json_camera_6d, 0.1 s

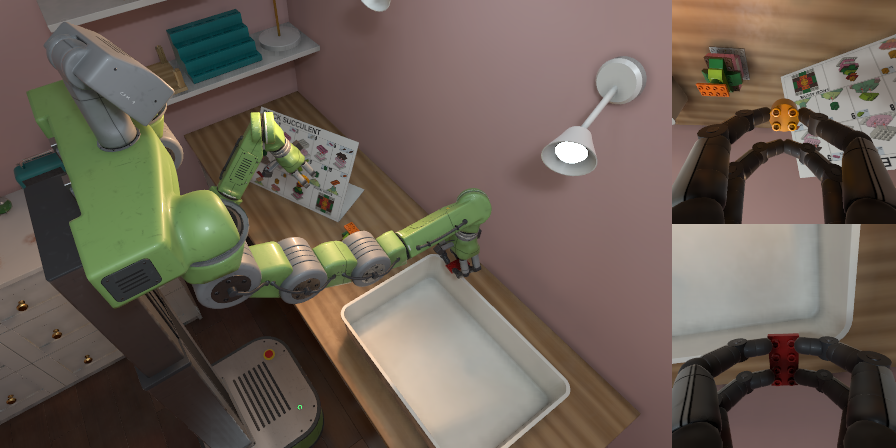R 344 119 1230, 5 64 77, -44 -67 59, 20, tips 18 -18 130, 18 18 130, -18 18 130, -18 -18 130. L -92 -149 1320, 39 40 83, -55 -62 56, 25, tips 19 20 146, 18 -20 146, -18 -5 141, -18 5 141. Base. Camera 1195, -4 -64 -77
{"right": {"position": [0.344, 0.119, 1.230], "rotation": [-0.895, 0.367, -0.253, -0.444, -0.673, 0.592], "gripper": 0.020, "thumb": [0.018, -0.018, 0.130], "index": [0.018, 0.018, 0.130], "middle": [-0.018, 0.018, 0.130], "ring": [-0.018, -0.018, 0.130]}, "left": {"position": [-0.092, -0.149, 1.320], "rotation": [-0.736, 0.676, 0.024, -0.551, -0.620, 0.559], "gripper": 0.025, "thumb": [0.019, 0.020, 0.146], "index": [0.018, -0.020, 0.146], "middle": [-0.018, -0.005, 0.141], "ring": [-0.018, 0.005, 0.141]}, "base": [0.000, 0.000, 0.000]}

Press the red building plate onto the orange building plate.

{"right": {"position": [0.345, 0.121, 1.229], "rotation": [-0.895, 0.367, -0.253, -0.444, -0.675, 0.589], "gripper": 0.017, "thumb": [0.018, -0.017, 0.129], "index": [0.018, 0.015, 0.129], "middle": [-0.018, 0.014, 0.128], "ring": [-0.018, -0.014, 0.129]}, "left": {"position": [-0.091, -0.147, 1.318], "rotation": [-0.737, 0.675, 0.025, -0.551, -0.622, 0.556], "gripper": 0.010, "thumb": [0.018, -0.007, 0.133], "index": [0.017, 0.020, 0.123], "middle": [-0.018, 0.017, 0.128], "ring": [-0.018, -0.016, 0.128]}, "base": [0.000, 0.002, 0.001]}
